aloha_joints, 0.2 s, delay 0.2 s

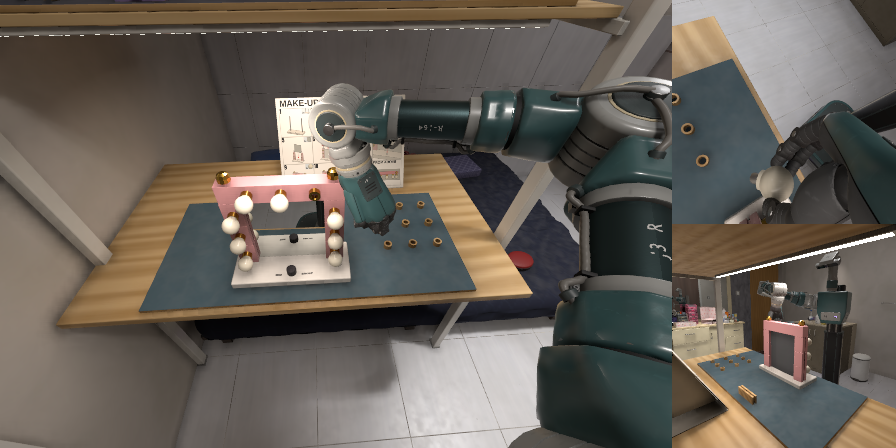R joints 111 45 -107 103 -78 104 40, 497 -211 215, 43 -9 -90, -86 -35 -38, 26, tips 15 24 124, 24 65 126, 6 65 125, -10 43 56, -22 42 51. Torso joints 648. Base. Head -17 45. Camera 131 -27 592, 68 -21 -71, -29 -96 0
[1.929, 0.790, -1.862, 1.806, -1.355, 1.816, 0.706, 0.27, 0.015, 0.024, 0.124, 0.024, 0.065, 0.126, 0.006, 0.065, 0.125, -0.010, 0.043, 0.056, -0.022, 0.042, 0.051, 0.648, 0.000, 0.000, 0.000, -0.299, 0.780]

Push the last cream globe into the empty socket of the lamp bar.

[2.072, 0.700, -1.939, 2.124, -1.555, 1.744, 0.715, 0.12, 0.016, 0.036, 0.121, 0.023, 0.059, 0.124, 0.006, 0.061, 0.123, -0.010, 0.043, 0.056, -0.021, 0.042, 0.051, 0.648, 0.000, 0.000, 0.000, -0.299, 0.781]
